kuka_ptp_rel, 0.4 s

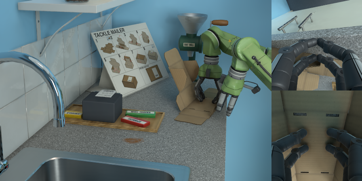R joints -14 -29 85 52 126 140 -41, 447 -108 18, 0 0 -100, -100 0 0, 37, tips 18 -26 147, 18 27 146, -18 26 146, -18 -26 146. L joints -24 -43 57 110 134 136 63, 350 56 37, 23 -19 -95, 5 98 -19, 0, tips 19 7 146, 18 -6 146, -18 -6 146, -18 7 146. Torso joints 736. Base. Camera 121 1423 532, 37 -88 -30, -92 -40 1

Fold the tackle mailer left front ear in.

R: PTP_REL {A1 0.02, A2 0.16, A3 -0.08, A4 -0.12, A5 0.03, A6 -0.02, A7 0.00}
R: GRIP(20.8)
L: PTP_REL {A1 5.27, A2 5.80, A3 1.35, A4 -7.47, A5 2.55, A6 0.59, A7 -7.35}
